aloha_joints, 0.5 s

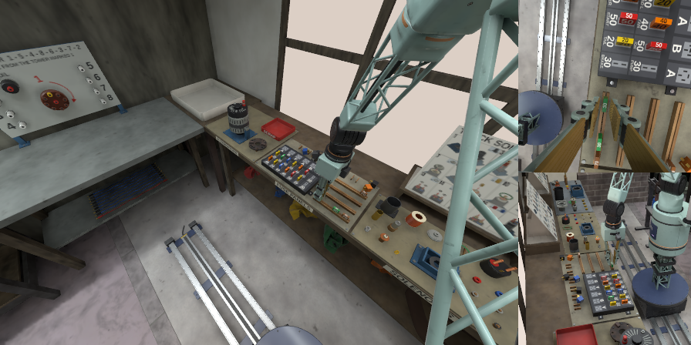R joints -38 39 117 0 24 -52, 562 408 42, 0 -1 -100, 100 -1 0, 22. Torso joints 155. Base. Camera 35 266 710, 47 48 -74, 71 -70 0
[-0.656, 0.672, 2.050, -0.006, 0.425, -0.903, 0.13, 0.155, 0.000, 0.000, 0.000]

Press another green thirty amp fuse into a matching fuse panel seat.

[-0.655, 0.692, 2.052, -0.007, 0.403, -0.903, 0.00, 0.155, 0.000, 0.000, 0.000]
